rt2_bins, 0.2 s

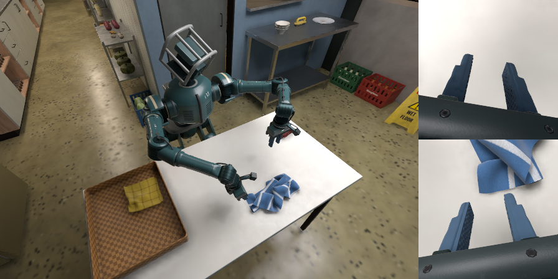R 604 -31 867, 8 39 -92, 98 -20 0, 39. L 487 244 942, 0 -1 -100, 1 -100 1, 38. Base. Camera 932 -361 1700, -61 32 -72, 50 87 -4

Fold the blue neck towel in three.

0 137 140 112 128 128 128 165 128 128 128 128 128 128 168 128 128 128
